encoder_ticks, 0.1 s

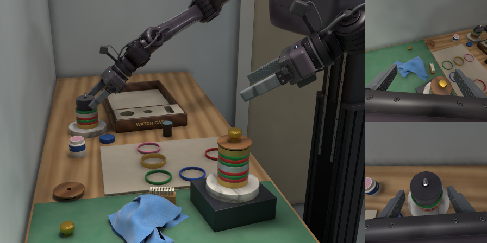R joints 24 53 -45 90 -13 -38 -104, 628 -331 104, 74 -8 -66, -11 -99 0, 82. L joints -20 47 44 122 -74 2 -123, 459 332 323, 67 -51 -54, -61 -79 -1, 110. Torso joints 822. Base. Camera 922 1054 587, -37 -85 -37, -91 40 0
2317,2654,1533,3074,1899,1620,866,82,1824,2580,2543,3439,1206,2073,651,110,822,0,0,2048

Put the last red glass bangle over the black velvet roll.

2291,2708,1556,3176,1863,1584,911,82,1824,2580,2543,3439,1206,2073,651,110,822,0,0,2048
